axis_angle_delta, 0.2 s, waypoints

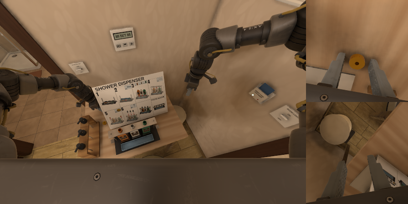R 526 -215 1011, 0 0 -100, -94 35 0, 36. L 528 383 817, 5 -15 -99, 95 32 0, 40. Base. Head 0 56. Camera 122 0 1498, 56 0 -83, 0 -100 0

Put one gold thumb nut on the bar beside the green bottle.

right position: 0.0 0.0 0.0
left position: 0.0 0.0 -0.1; rotation: 0.48 -0.86 -0.18 0.1
base: 0.0 0.0 0.0
